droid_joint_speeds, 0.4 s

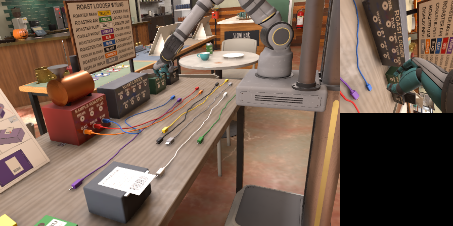R joints -25 32 0 106 104 -42 -110, 534 73 140, 1 -57 -82, 100 3 0, 15, tips 12 21 104, 13 59 105, 5 37 62. Torso joints 583. Base. Camera -43 1157 448, 43 -82 -37, -90 -43 -8

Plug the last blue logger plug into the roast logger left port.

[0.03, 0.24, -0.13, 0.03, -0.30, 0.15, 0.37, 0.81, 0.000, 0.000, 0.000, 0.000, 0.000, 0.000, 0.000, 0.000, 0.000, 0.000, 0.000, 0.000, 0.000]
